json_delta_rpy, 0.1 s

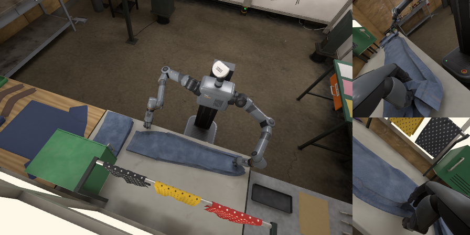R 443 -474 898, 20 1 -98, 98 4 20, 37, tips 17 20 123, 26 73 124, 6 74 124, -15 73 121. L 514 345 844, -1 -2 -100, 0 100 -2, 0, tips 17 -43 120, 25 -60 125, 6 -60 124, -13 -55 121. Base. Camera 1103 -88 2290, -50 -12 -86, -30 95 5

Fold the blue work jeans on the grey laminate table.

{"right": {"grip": 0.39}, "left": {"position": {"x": 0.2, "y": -2.5, "z": 13.3}, "rotation": {"roll": 0.1, "pitch": 0.1, "yaw": 0.1}, "thumb": {"thumb_x": 0.0, "thumb_y": -0.9, "thumb_z": 0.1}}}
